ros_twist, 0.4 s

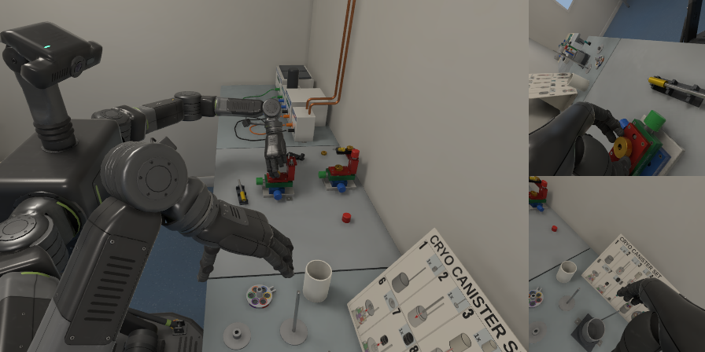R 381 -305 358, 0 0 -100, 98 20 0, 96, tips 15 -12 123, 21 106 124, 4 106 125, -13 107 122, -28 104 102. L 510 351 86, 24 -5 -97, 22 98 1, 28, tips 16 -27 123, 23 -70 125, 6 -70 125, -9 -40 59, -22 -40 53. Base. Camera 382 -626 746, 7 82 -57, 100 -8 2

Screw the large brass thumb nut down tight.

right_twist: {linear: {x: 0.001, y: -0.001, z: 0.000}, angular: {x: 0.00, y: 0.00, z: 0.00}}
right_gripper: {position: 0.096}
right_thumb: {thumb_x: 0.000, thumb_y: 0.000, thumb_z: 0.000}
right_index: {index_x: 0.000, index_y: 0.000, index_z: 0.000}
right_middle: {middle_x: 0.000, middle_y: 0.000, middle_z: 0.000}
right_ring: {ring_x: 0.000, ring_y: 0.000, ring_z: 0.000}
right_little: {little_x: 0.000, little_y: 0.000, little_z: 0.000}
left_twist: {linear: {x: -0.002, y: -0.003, z: -0.001}, angular: {x: -0.01, y: 0.00, z: 1.64}}
left_gripper: {position: 0.024}
left_thumb: {thumb_x: -0.002, thumb_y: -0.007, thumb_z: 0.001}
left_index: {index_x: 0.000, index_y: 0.009, index_z: 0.000}
left_middle: {middle_x: 0.000, middle_y: 0.006, middle_z: 0.000}
left_ring: {ring_x: -0.003, ring_y: 0.000, ring_z: 0.015}
left_little: {little_x: 0.000, little_y: 0.001, little_z: 0.013}
cmd_vel: {linear: {x: 0.000, y: 0.000}, angular: {z: 0.000}}
